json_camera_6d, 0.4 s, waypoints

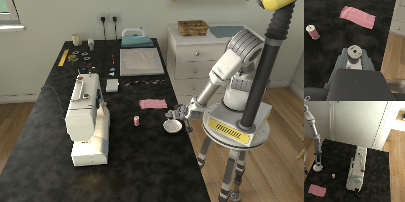R 97 69 1212, -32 9 94, 91 -24 33, 26. Camera 1629, 1 -80 -59
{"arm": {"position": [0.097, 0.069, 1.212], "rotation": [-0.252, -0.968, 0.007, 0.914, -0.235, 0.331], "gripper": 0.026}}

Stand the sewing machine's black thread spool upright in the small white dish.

{"arm": {"position": [0.112, 0.094, 1.227], "rotation": [-0.251, -0.968, 0.022, 0.919, -0.231, 0.319], "gripper": 0.017}}
